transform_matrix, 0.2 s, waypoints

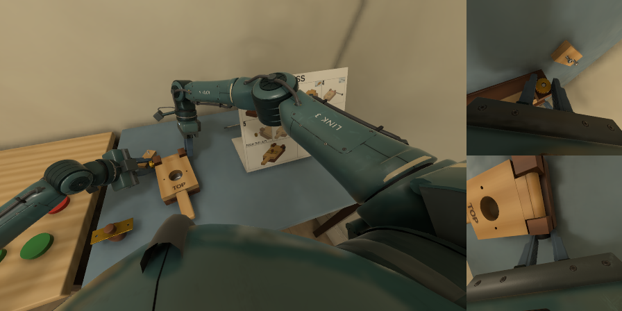R 536 10 45, -29 17 -94, 95 18 -26, 25. L 512 152 40, 55 -50 -67, 81 12 58, 28. Base. Head -18 48. Camera 104 -24 465, 64 -21 -74, -31 -95 0
right matrix: -0.126 0.948 -0.293 0.536 0.969 0.181 0.169 0.010 0.213 -0.263 -0.941 0.045; gripper: 0.025
left matrix: 0.206 0.809 0.550 0.512 0.861 0.117 -0.495 0.152 -0.465 0.576 -0.672 0.040; gripper: 0.028
base: 0.000 0.000 0.000
head: -0.314 0.839

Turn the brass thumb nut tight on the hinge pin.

right matrix: -0.125 0.948 -0.293 0.536 0.969 0.180 0.169 0.010 0.212 -0.263 -0.941 0.045; gripper: 0.015
left matrix: 0.347 0.599 0.721 0.510 0.872 0.078 -0.484 0.150 -0.346 0.797 -0.495 0.041; gripper: 0.017
head: -0.312 0.838
